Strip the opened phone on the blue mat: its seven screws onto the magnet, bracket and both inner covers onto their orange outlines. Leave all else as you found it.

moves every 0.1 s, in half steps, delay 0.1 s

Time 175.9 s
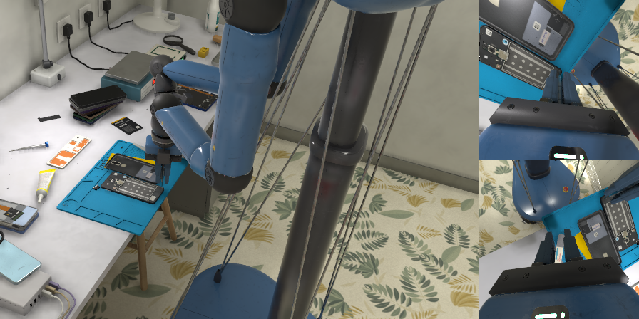C536 R483731581522588458448474419022e545667581 L480734543500600500600500498012e520667475

L500502498500612500500
L500502500500612500500
L500502500500614500500
L500502500500614500500
L500502500500612500500
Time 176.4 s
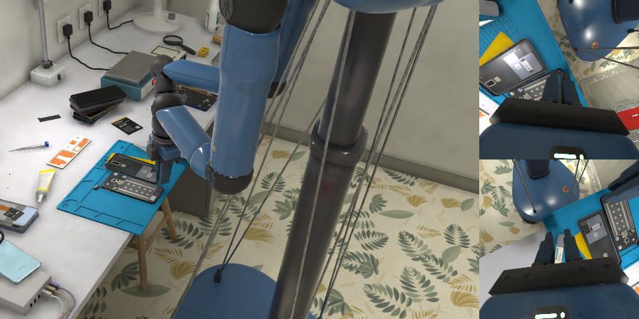C536 R483731581522588458448474419022e545667581 L480734543500600500548500412012e520667474

L500502498500612500500
L500502498500612500500
L500502500498612500500
L500502500498612500500
L500502500500612500500
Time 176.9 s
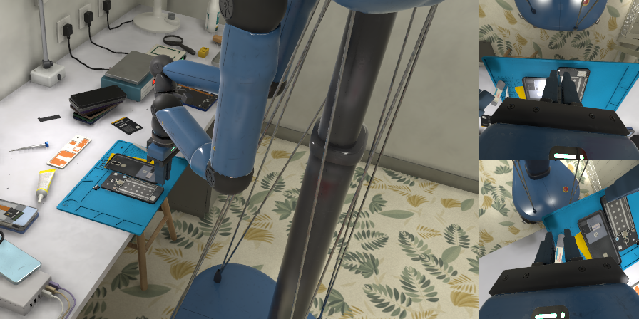C536 R483731581522588458448474419022e545667581 L480734543500600500449500414012e520667474

L502502498500612500500
L502502498500614500500
L500502500498614500500
L500502500498612500500
L500502500500612500500
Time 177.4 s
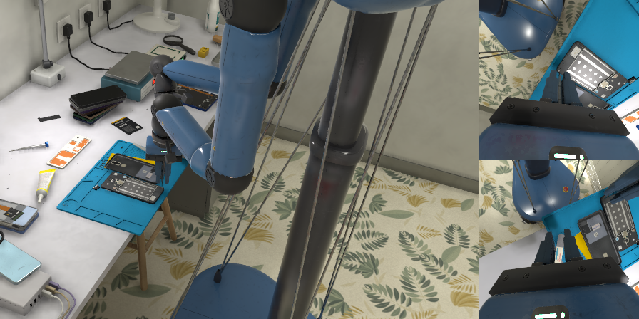C536 R483731581522588458448474419022e545667581 L480734543500600500400500501012e520667474

L500502498500612500500
L500502498500612500500
L500502498500612500500
L500502500500612500500
L500502500500614500500
